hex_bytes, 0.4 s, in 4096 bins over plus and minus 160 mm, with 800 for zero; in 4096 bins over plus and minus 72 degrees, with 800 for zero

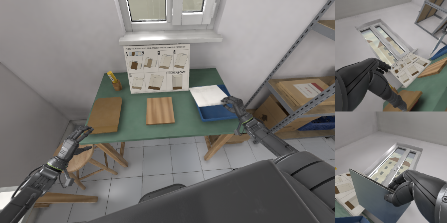R 297 493 432, -57 32 76, -19 -95 26, 3, tips 13 29 104, 18 45 105, 3 44 105, -10 43 102, -23 42 91. L -346 512 229, 35 57 74, -25 82 -51, 81, tips 12 10 103, 18 -89 104, 4 -90 105, -11 -90 102, -24 -88 86. Base. Camera 633, 0 80 60, 100 0 0

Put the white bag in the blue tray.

5B27CD79F7FA816800FFF8008008008008008008008008008008008008008008008027FD804800800800000800800800800800800800800800800800800800800800800800800
